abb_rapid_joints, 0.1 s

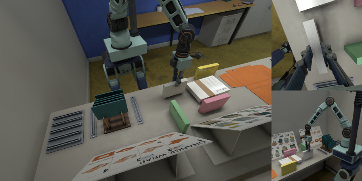R joints -6 35 28 116 -27 36 -35, 411 216 124, 0 0 -100, 100 -4 0, 24. Torso joints 415. Base. Camera 842 -151 638, -66 17 -73, 34 94 -8
MoveAbsJ [-6.2,34.6,28.3,115.6,-27.2,36.1,-34.8], vmax, fine, tool0;
g_MoveTo 24.3;
Set_torso [414.6];
Set_base [0.0,0.0,0.0];

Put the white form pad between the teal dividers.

MoveAbsJ [-0.6,28.4,32.3,116.9,-22.9,40.7,-40.1], vmax, fine, tool0;
g_MoveTo 16.7;
Set_base [-0.2,0.0,0.0];
